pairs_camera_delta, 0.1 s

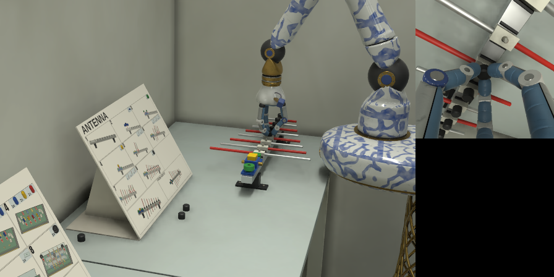R 192 -25 1982, -1 94 33, -96 -10 26, 11, tips 0 -15 146, 11 6 146, -12 7 146. Base. Camera 713, 2 -94 -33

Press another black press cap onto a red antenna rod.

position x=+0 y=-4 z=-1 grip=-2 thumb thumb_x=+0 thumb_y=-1 thumb_z=+0 index index_x=+1 index_y=+0 index_z=+1 middle middle_x=-1 middle_y=+0 middle_z=+1 | base forward=+0 left=+0 turn_left=+0.0
